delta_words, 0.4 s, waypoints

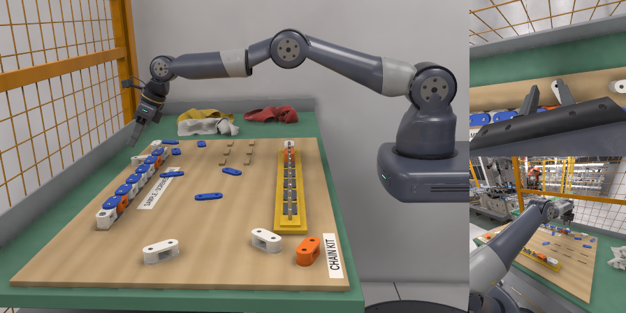R -304 330 1305, -49 87 -1, -3 -1 100, 37. Base. Camera 422, -1 29 96, 100 5 0

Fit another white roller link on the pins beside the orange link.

R right 12 down 9 away 19 ccw 14 tipleft 1 B500500500
